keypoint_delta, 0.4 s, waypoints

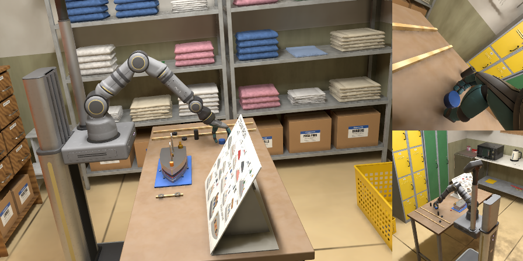R 56 712 1682, 0 100 0, 100 0 1, 42, tips 12 12 104, 20 67 106, 6 67 105. Base. Camera 728, -3 36 93, 100 9 0

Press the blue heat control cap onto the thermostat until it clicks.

R500500500515500500484500500t500506500i500490500m500492500 B500500500
